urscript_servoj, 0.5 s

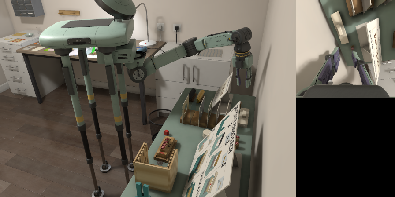R joints -18 107 73 73 -95 -104 72, 802 -200 177, 16 -3 -99, -77 63 -14, 36. Torso joints 554. Base. Camera 405 -1345 760, -8 86 -50, 100 5 -6
servoj([-0.3228, 1.8699, 1.2827, 1.2678, -1.6606, -1.8155, 1.2623])
rq_move(179)
set_torso([0.554])
set_base([0.000, 0.000, 0.0000])

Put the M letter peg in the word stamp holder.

servoj([-0.3472, 1.8148, 1.4707, 1.2454, -1.6919, -1.7859, 1.0311])
